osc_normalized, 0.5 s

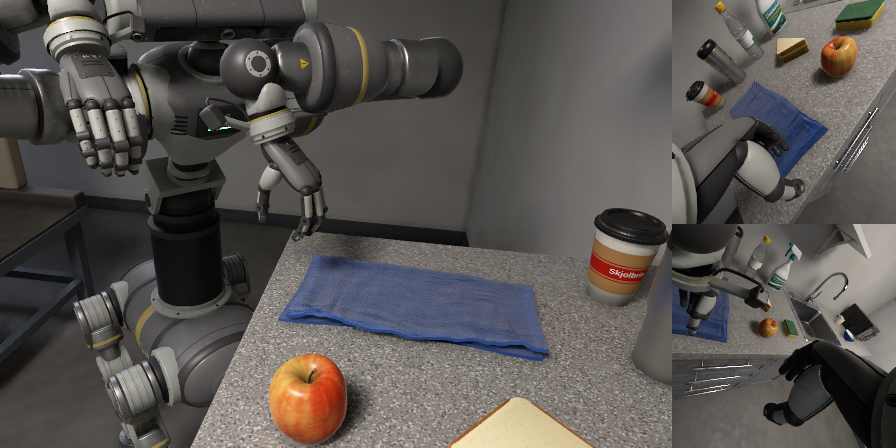R 488 -231 1112, 0 0 -100, 100 0 0, 40, tips 13 13 104, 18 66 105, 3 66 105, -10 66 102, -23 68 92. L 550 -56 1009, -18 -14 -97, -85 -48 23, 40, tips 13 -13 104, 18 -65 105, 4 -66 105, -10 -66 102, -23 -68 92. Camera 1056 -369 1300, -70 56 -44, 61 79 4

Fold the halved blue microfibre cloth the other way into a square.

[0.000, 0.000, 0.000, 0.000, 0.000, 0.000, 0.00, 0.000, 0.000, 0.000, 0.000, 0.000, 0.000, 0.000, 0.000, 0.000, 0.000, 0.000, 0.000, 0.000, 0.000, 0.000, 0.147, 0.090, 0.003, 0.284, -0.318, 0.204, 0.00, 0.000, 0.000, 0.000, 0.000, 0.000, 0.000, 0.000, 0.000, 0.000, 0.000, 0.000, 0.000, 0.000, 0.000, 0.000]
